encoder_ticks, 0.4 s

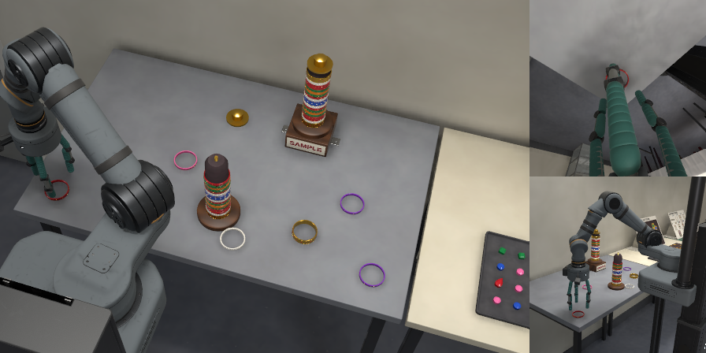R joints 8 -71 45 106 -9 34 59, 386 307 57, 0 0 -100, -10 -100 0, 76. Torso joints 782. Base. Camera -396 -417 1388, 57 15 -81, 29 -96 3
2143,1241,2558,3251,1950,2439,2722,76,782,0,0,2048

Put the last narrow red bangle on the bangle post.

2147,1238,2576,3249,1957,2418,2726,76,782,0,0,2048
